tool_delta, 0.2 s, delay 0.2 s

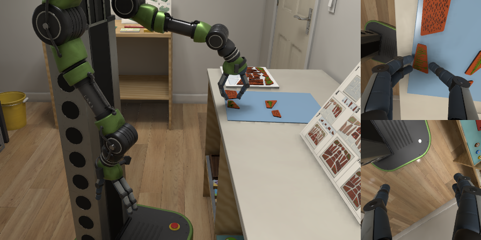R -199 696 857, 9 99 -12, 82 -14 -56, 126, tips 0 -75 146, 12 74 147, -12 74 147. L 206 482 1233, 0 100 0, 100 0 2, 32, tips 0 25 146, 12 -24 147, -12 -24 147. Base. Camera 1347, 0 43 90, 100 -1 0

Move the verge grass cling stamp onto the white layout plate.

R500500500500500500500i500500500m500500500 L500499502500500500501t500501500i500499500m500499500 B500500500
